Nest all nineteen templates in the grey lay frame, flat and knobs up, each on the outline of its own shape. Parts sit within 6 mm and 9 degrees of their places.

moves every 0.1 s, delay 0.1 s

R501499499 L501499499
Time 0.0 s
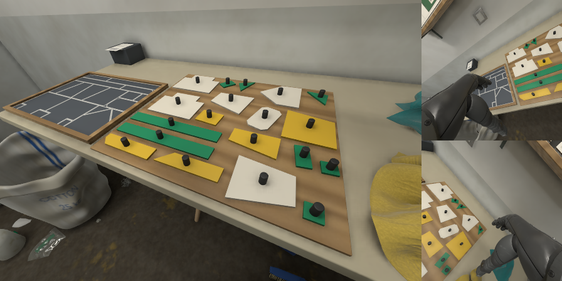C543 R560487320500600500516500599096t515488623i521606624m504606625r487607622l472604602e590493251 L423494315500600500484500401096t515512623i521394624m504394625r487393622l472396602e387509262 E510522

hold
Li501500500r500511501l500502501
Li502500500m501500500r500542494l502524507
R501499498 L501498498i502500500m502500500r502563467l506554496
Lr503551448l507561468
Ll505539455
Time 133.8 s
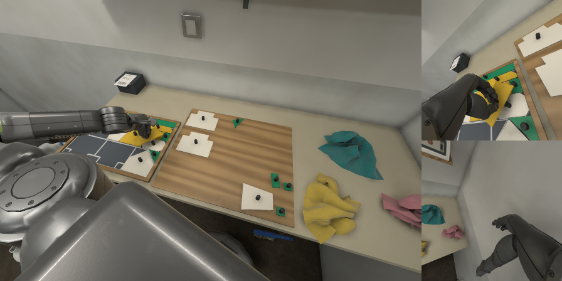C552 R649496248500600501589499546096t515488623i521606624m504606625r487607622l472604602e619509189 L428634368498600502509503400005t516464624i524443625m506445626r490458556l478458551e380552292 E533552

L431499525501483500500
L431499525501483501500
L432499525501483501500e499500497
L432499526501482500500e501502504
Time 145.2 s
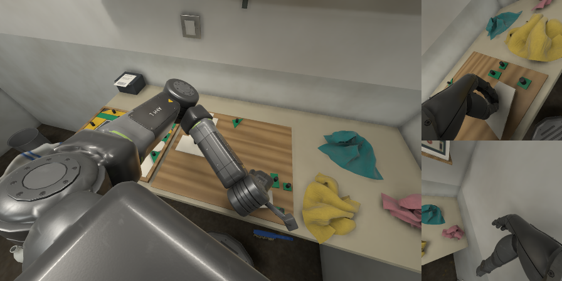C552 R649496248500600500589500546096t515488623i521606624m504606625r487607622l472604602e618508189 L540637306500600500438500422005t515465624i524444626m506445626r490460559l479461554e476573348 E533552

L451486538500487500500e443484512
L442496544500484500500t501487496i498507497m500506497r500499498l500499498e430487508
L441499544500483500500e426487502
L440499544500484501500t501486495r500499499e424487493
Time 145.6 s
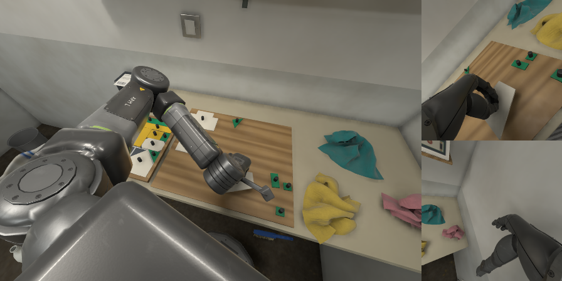C552 R649496248500600500589500546096t515488623i521606624m504606625r487607622l472604602e618508189 L521634321500600500453500412005t515465625i524444625m506445626r490459557l479460552e452567351 E533552

L439499543500484501500i499508498l500499499e422484486
L439499542501484501500m499507497r499498499e422483480
L439500540501483500500t501485495i498509497e426485472
L438500540501483500500l500499500e430486465
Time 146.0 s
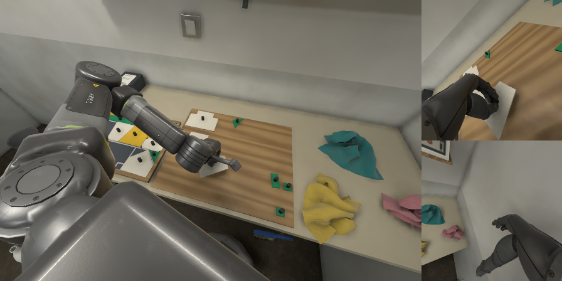C552 R649496248500600500589500546096t515488623i521606624m504606625r487607622l472604602e618509189 L498634337499600500473500404004t515464624i524444626m506445626r490457556l478459551e423562344 E533552

L436499540500483501500e433485459
L436499538500483501500t501487496i498508497e439487455
L436499537501483501500t501486495m500507496e447490453
L436500535501483500500
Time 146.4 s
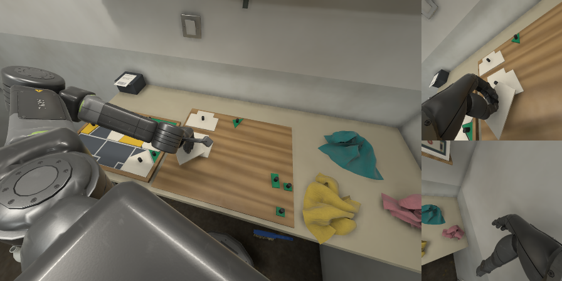C552 R649496248500600500589500546096t515488623i521606624m504606625r487607622l472604602e619509189 L475634351499600500495500400004t515464624i524444626m506446626r490457556l478458551e400557327 E533552

L435499534501483501500t501487496m500506497
L435499531500484500500t501485495m500507497
L434499530501484501500t501487496m500506497e474494460
L433499529501483500500t501488496i498507497e478497462
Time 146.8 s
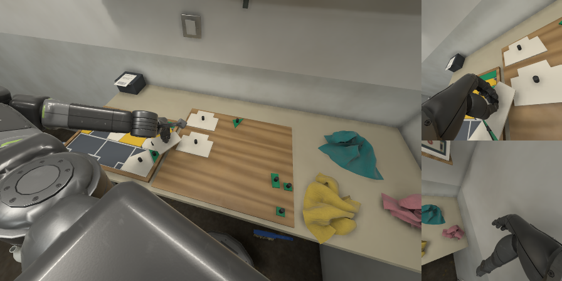C552 R649496248500600501589500546096t515488623i521606624m504606625r487607622l472604602e619508189 L450634363499600500516500401004t515464624i524444626m506445626r490457556l478458551e387553311 E533552

L432499528501483501500t501487496i498508497e482499467
L432499526500483500500t501490497i499506498m500505498e487498471
L432500524500484501500t501489497e490498477
L431500524501483501500t501488496i498507497m500506497
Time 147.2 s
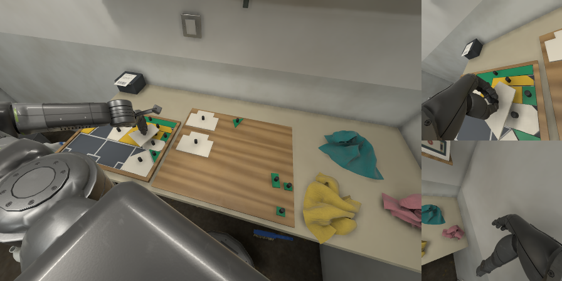C552 R649496248500600501589499546096t515488623i521606624m504606625r487607622l472604602e619508189 L421634374498600500540501408005t515465624i524444626m506445626r490457556l478458551e382553299 E533552

L431499523501484501500t501487496
L430499522501483501500i498508497
L430499521501483501500t501485495m500507497e498500495
L430500520501483501500e499502498
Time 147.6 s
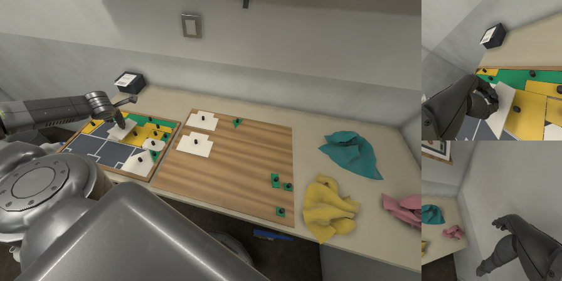C552 R649496248500600501589499546096t515488623i521606624m504606625r487607622l472604602e619509189 L397634381497600500557502418004t515465624i524444625m506445626r490457556l478458551e381552296 E533552

L434501519501485500500
L446508515501488500500
L463516510501491501500
L481518506500495501500
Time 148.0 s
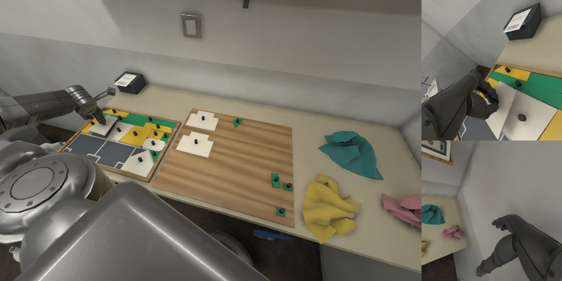C552 R649496248500600501589499546096t515488623i521606624m504606625r487607622l472604602e619508189 L376637386498600501570502428005t515464624i524444625m507445626r490457556l478458551e382553299 E533552

L494514503
hold
L502502500
L501499499
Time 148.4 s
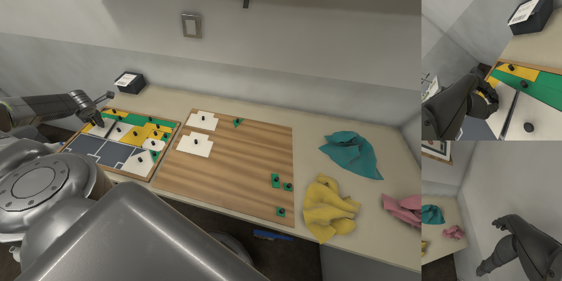C552 R649496248500600500589499546096t515488623i521606624m504606625r487607622l472604602e619508189 L374641387497600501571502430005t515464624i524444625m507445626r490457556l478458551e383553301 E533552

hold
hold
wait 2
L503499501
L504499501
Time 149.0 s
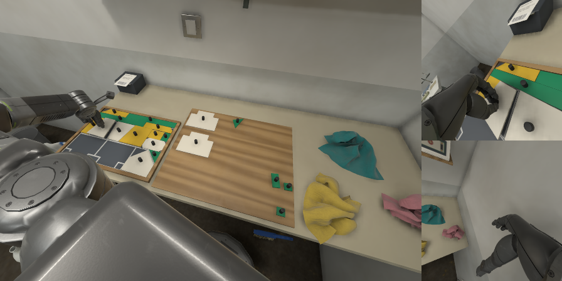C552 R649496248500600500589499546096t515488623i521606624m504606625r487607622l472604602e619508189 L374641387497600501571503430005t515464624i524444625m507445626r490457556l478458551e383553301 E533552

hold
hold
hold
L501500500499497501500
L500502500499495502500
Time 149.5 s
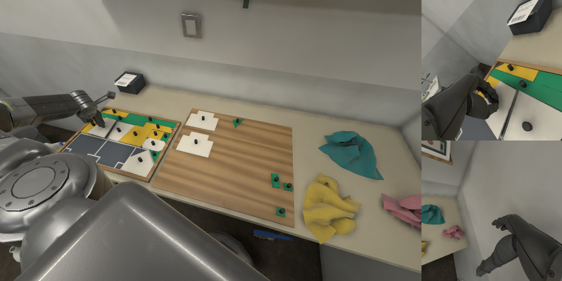C552 R649496248500600500589499546096t515488623i521606624m504606625r487607622l472604602e619508189 L374641387497600501571503430005t515464624i524444625m507445626r490457556l478458551e383553302 E533552

L501504500499496502500
L501506500
L502506501
L502504502
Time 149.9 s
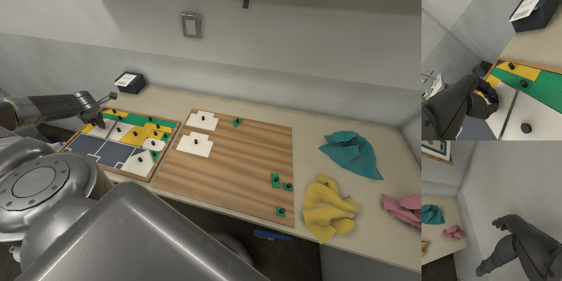C552 R649496248500600500589499546096t515488623i521606624m504606625r487607622l472604602e619508189 L374643387495600499574503433005t515464624i524444625m507445626r490457556l478458551e384553304 E533552

L502501503t502485495m499508496
L502500503
L502499502
hold
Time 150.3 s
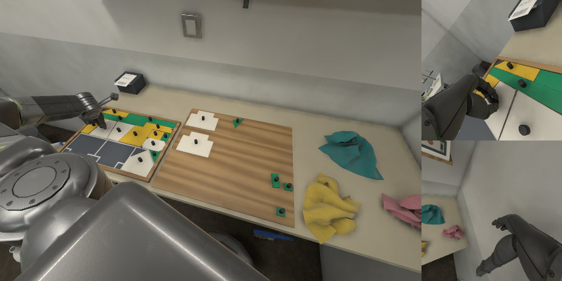C552 R649496248500600500589499546096t515488623i521606624m504606625r487607622l472604602e619508189 L374644388495600499574503433004t515464624i524444625m506445626r490457556l478458551e385554306 E533552

hold
L501500501t501492498i499504499m500504498
Lt499500500i500501500m500501500
Lt500501500i500499500m500499500
Lt500501500i500498500m500498500
Lt500502500i500498500m500497500
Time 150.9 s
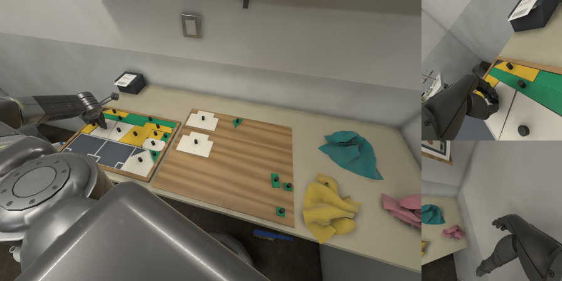C552 R649496248500600501589499546096t515488623i521606624m504606625r487607622l472604602e619508189 L374644388495600500574503433008t515466625i525443626m506444626r490457556l478458551e385554306 E533552

L501499500t500503500i500497500m500497500
L502493500t500508499i499491499m500489499r500501504l501502502
L505486499500501500500l500501503
L519477494499506500500t500504500r500502507l501502506
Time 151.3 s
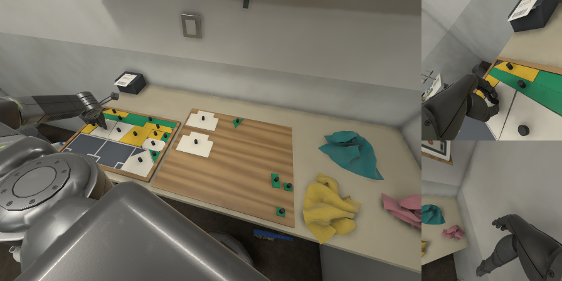C552 R649496248500600500589499546096t515488623i521606624m504606625r487607622l472604602e619508189 L375642388495600499574503433022t515473624i524435625m506435625r490458559l478459553e385553304 E533552

L536473488499512500500l500500504
L554478480499518500500r500499503l500500502e489499473
L566488475499523500500r500500502l500500502e492500477
L575496473499526499500r500500502e495500485
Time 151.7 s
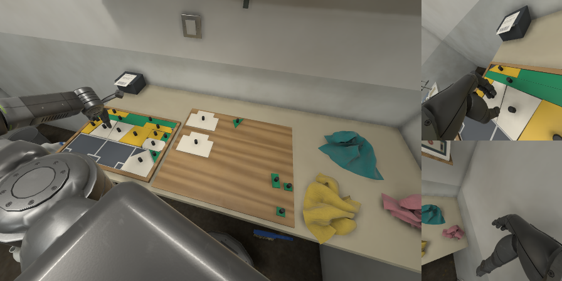C552 R649496248500600500589499546096t515488623i521606624m504606625r487607622l472604602e619508189 L392635381495600500558502419026t515474625i524433625m506432625r490458564l478460557e381553296 E533552

L575499474499526499500e499498495
L575500474498525499500l501500501e500498501
L575500473498526499500r500501501e502500506
L575500473498526499500e503501511
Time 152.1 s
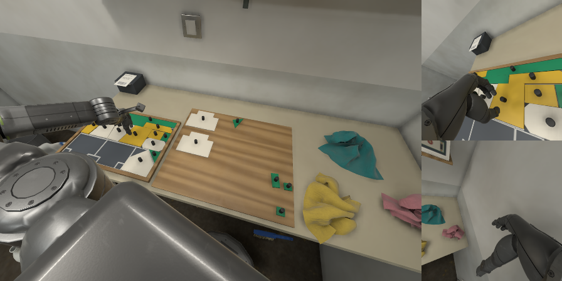C552 R649496248500600500589500546096t515488623i521606624m504606625r487607622l472604602e619508189 L424634370496600500524501403026t515474625i524433625m506432625r490460566l479460559e381552295 E533552

L575500473499526499500l500501501
L575500473499526499500
L575500473499526499500
L575500473498526499500
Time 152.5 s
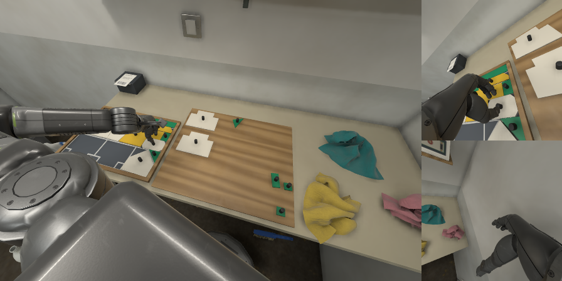C552 R649496248500600501589499546096t515488623i521606624m504606625r487607622l472604602e619508189 L448634361496600500494500400026t515474625i524433625m506432625r490460566l478461560e384553304 E533552

L575500474498526499500
L575500474499526498500
L574500474499525499500
L575499473499526499500e545508552
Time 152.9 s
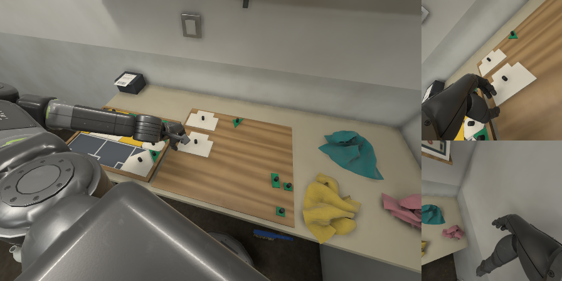C552 R649496248500600500589499546096t515488623i521606624m504606625r487607622l472604602e619508189 L476634351497600500462499408026t515474625i524433625m506432625r490460566l478461560e395556322 E533552

L576499472499526499500e553508552
L573499474500525499500e558505548
L574500473499525499500e563506544
L574500473499526499500e568504538
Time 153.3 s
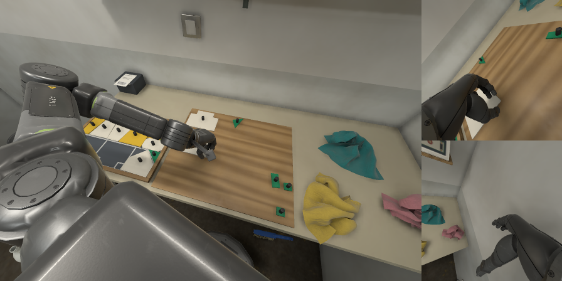C552 R649496248500600500589499546096t515488623i521606624m504606625r487607622l472604602e619508189 L505634341498600500433498426026t515474625i524433625m506432625r490460566l478461560e417558341 E533552

L573499473499526499500e568503531
L574499473500526499500e572502525
L573499473500525498500e572500518
L574499473500526498500
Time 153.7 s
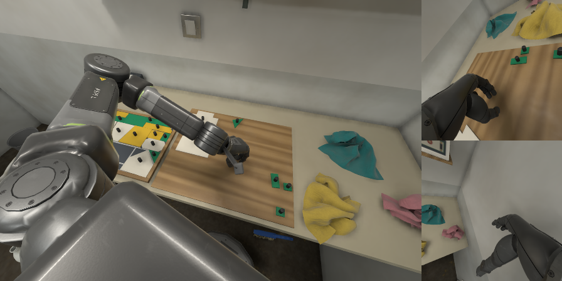C552 R649496248500600500589500546096t515488623i521606624m504606625r487607622l472604602e618508189 L532635330498600500412498452026t515474625i524433625m506432625r490460566l478461560e444559351 E533552

L573499473500526499500
L573499473500526499500e573494499
L570500474499524499500e570493493
L562503477499522498500e562495489
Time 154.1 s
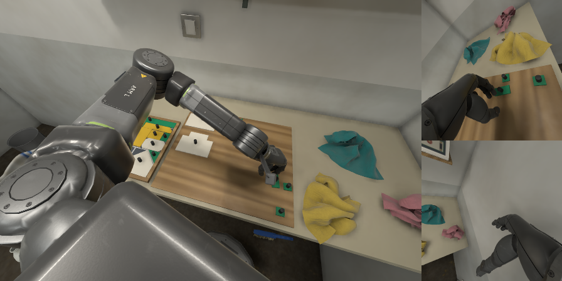C552 R649496248500600500589500546096t515488623i521606624m504606625r487607622l472604602e618509189 L560635320498600500401498484026t515474625i524433625m506432625r490460566l478461560e471557351 E533552

L550508482500517498500e550497488
L529509490500511498500e530502491
L512507497
hold
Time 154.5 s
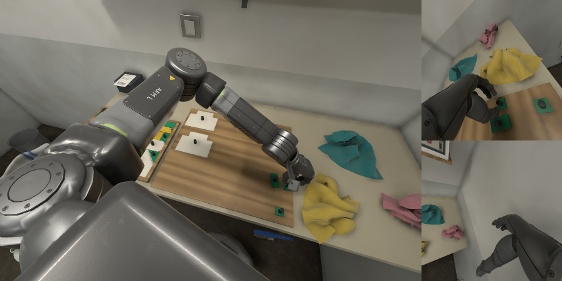C552 R649496248500600500589500546096t515488623i521606624m504606625r487607622l472604602e617508189 L574638315500600500400500501026t515474625i524433625m506432625r490460566l478461560e485557348 E533552

L498501501
hold
hold
hold
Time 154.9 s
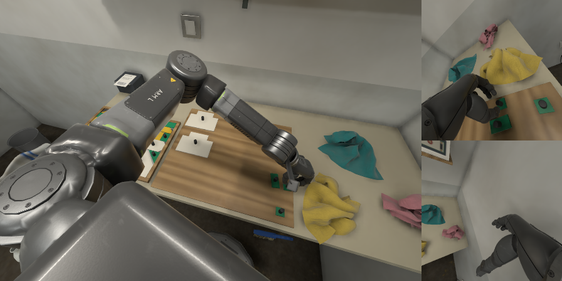C552 R649496248500600500589500546096t515488623i521606624m504606625r487607622l472604602e618509189 L574639315500600500400500501026t515474625i524433625m506432625r490460566l478461560e485558348 E533552

hold
L498499500
L496499500
hold
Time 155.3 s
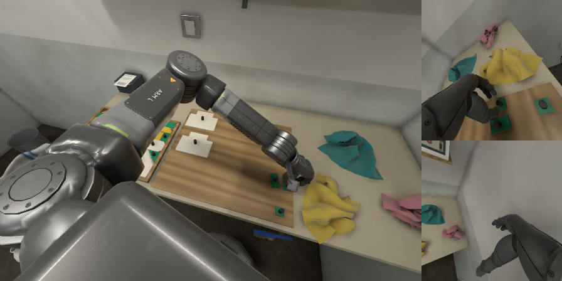C552 R649496248500600500589500546096t515488623i521606624m504606625r487607622l472604602e618509189 L574639315500600500400500501026t515474625i524433625m506432625r490460566l478461560e485558348 E533552

hold
hold
L499507499t500498500
L499515499t500494500i500503501m500504501
L499518499
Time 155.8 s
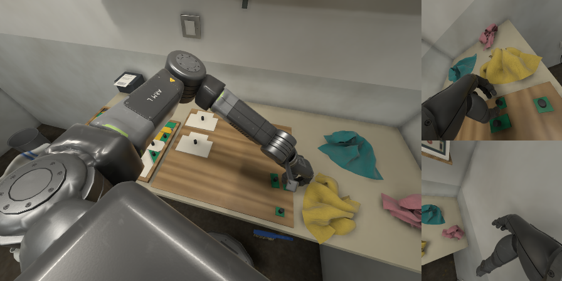C552 R649496248500600500589500546096t515488623i521606624m504606625r487607622l472604602e618509189 L574640315500600500400500501025t515473625i524433625m506432625r490460566l478461560e485560348 E533552

L499513500t500495500i500504500m500505500
L499506500t500495500i500507500m500506500
Lt500495500m500506500
Lt500495500i500506500m500505500
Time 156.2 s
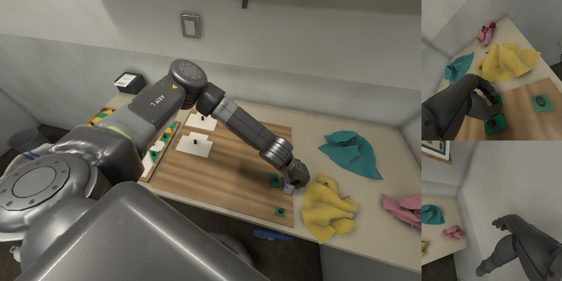C552 R649496248500600500589500546096t515488623i521606624m504606625r487607622l472604602e618509189 L574645315500600500400500501010t515465625i524440626m506440626r490460566l478461560e485563347 E533552

Lt500495500i500507500m500506500
Lt500498499i500503499m500501499
Lt501493497i499504498m500503498r500500499l501500499
Lt502486495i498505497m500505497r500500497l501500497
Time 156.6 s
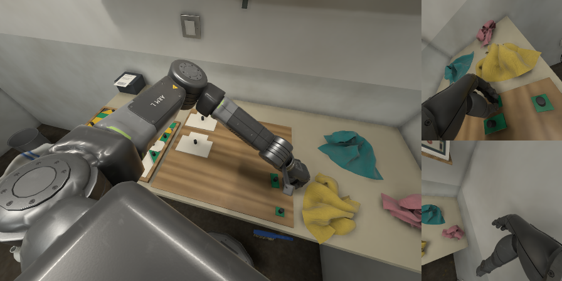C552 R649496248500600500589500546096t515488623i521606624m504606625r487607622l472604602e618509189 L574645315500600500400500501007t514465625i524443626m506442626r490460566l478461560e485563347 E533552

L499498500t502484494i498507497m500507497
L499492500t502485495r500500497l501500497
L497485500r500500497l501499497
L487474502500498500500
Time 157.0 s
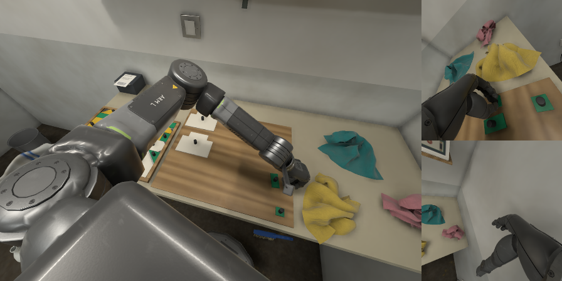C552 R649496248500600500589500546096t515488623i521606624m504606625r487607622l472604602e618509189 L574643315500600500400500501005t515463624i524442626m507443625r490460563l479461556e484561348 E533552

L474469505500495500500r500500497l500500498e476478509
L454475511500492500500r500499497l500500498
L436487514500489501500
L425496516500486501500
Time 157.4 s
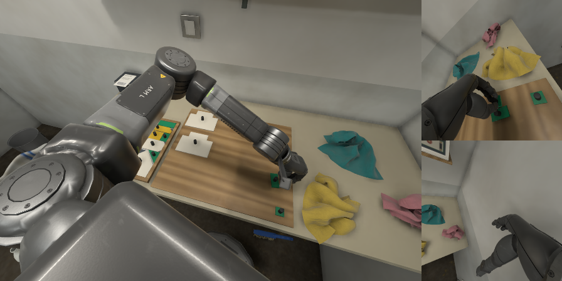C552 R649496248500600500589500546096t515488623i521606624m504606625r487607622l472604602e618508189 L562634318500600500400500494005t515463624i524442626m507443625r490460559l479460553e469556352 E533552

L422499517500486500500r500499498l500499499e423504501
L422500517500486500500e420502494
L423500516501486500500e420500486
L423500516501485501500r500499499l500499499
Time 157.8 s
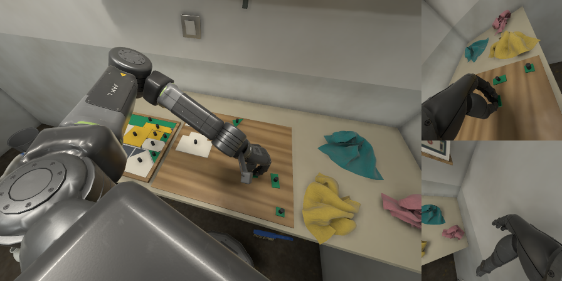C552 R649496248500600500589500546096t515488623i521606624m504606625r487607622l472604602e618509189 L534633324501600500403501475005t515463624i524442626m507443625r490459557l478459552e440557350 E533552

L421500516500485501500
L421501516500486501500
L422501516500486500500r499499499
L422500516500486500500
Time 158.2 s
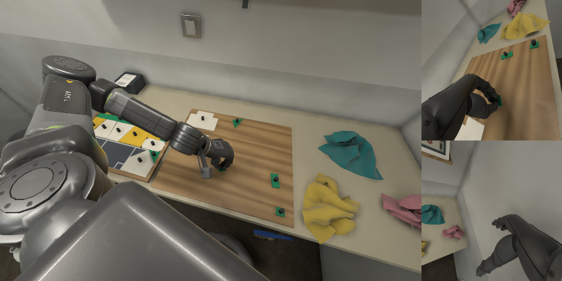C552 R649496248500600500589500546096t515488623i521606624m504606625r487607622l472604602e619509189 L505634330500600501410501457005t515463624i524442626m507443625r490458556l478458551e407557334 E533552

L423499516500486500500
L424500514500486501500e442494413
L423501515500485501500
L423500515500485500500
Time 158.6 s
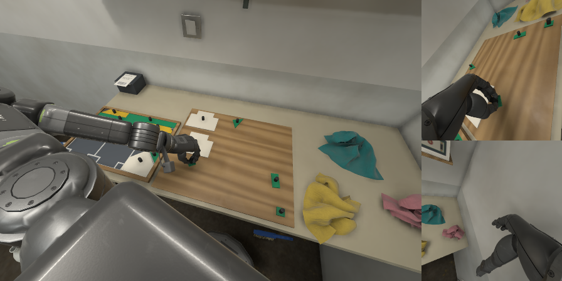C552 R649496248500600501589500546096t515488623i521606624m504606625r487607622l472604602e619509189 L476633335500600502419501442005t515463624i524442626m507443625r489457556l478458551e383554302 E533552

L423500514500486500500
L422500514500486500500
L424500514500486500500e497464459
L432500513500487501500e502462477
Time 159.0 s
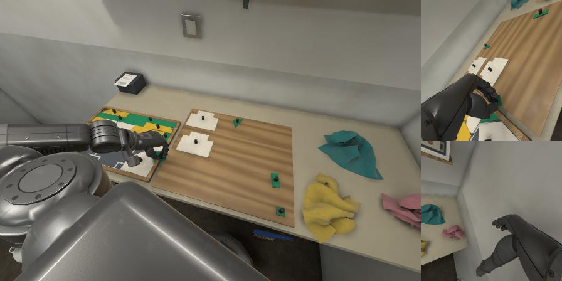C552 R649496248500600501589499546096t515488623i521606624m504606625r487607622l472604602e619508190 L447634341501600502431502427005t515463624i524442626m507443625r489457556l478458551e378542280 E533552

L442499511500489501500e506463492
L449500509500490500500
L453499509501491500500
L459500508501492500500e518459530
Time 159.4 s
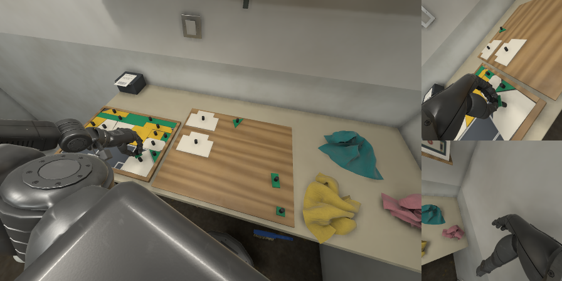C552 R649496248500600501589499546096t515488623i521606624m504606625r487607622l472604602e619508190 L425633344501600502443502418005t515463624i524442626m507443625r489457556l478458551e382527282 E533552

L464500506500493501500e517470527
L464500505499493500500e513480521
L453499507500492500500e514484522
L438499509500489500500e512489522
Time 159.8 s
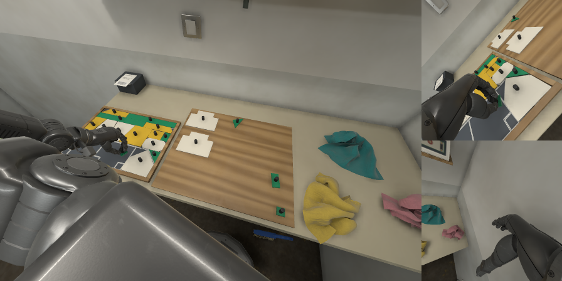C552 R649496248500600500589499546096t515488623i521606624m504606625r487607622l472604602e619509189 L407634347501600503452502412005t515463624i524442626m507443625r489457556l478458551e388517292 E533552

L427500510500487500500e510496523
L423500511500485500500
L423500511500486500500
L423500511501485500500
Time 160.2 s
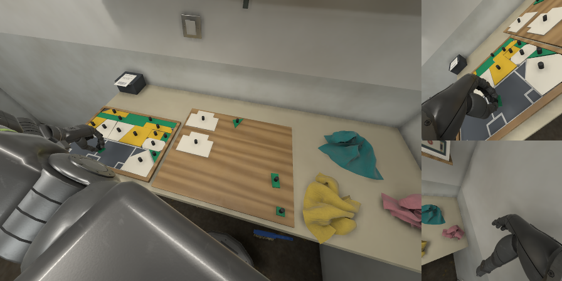C552 R649496248500600501589499546096t515488623i521606624m504606625r487607622l472604602e619509189 L383634350501600503466503406005t515463624i524442626m507443625r489457556l478458551e391518300 E533552

L423500510500486500500
L425501510500486500500
L438507508500488501500
L454517506501491501500
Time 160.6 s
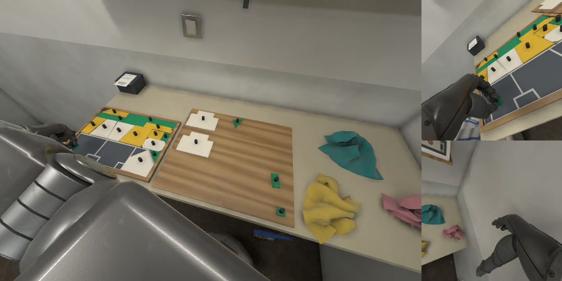C552 R649496248500600501589499546096t515488623i521606624m504606625r487607622l472604602e619508189 L354634353501600503483503401005t515463624i524442626m507443625r489457556l478458551e389530307 E533552

L474520504501494501500
L489518503
L499510501
hold
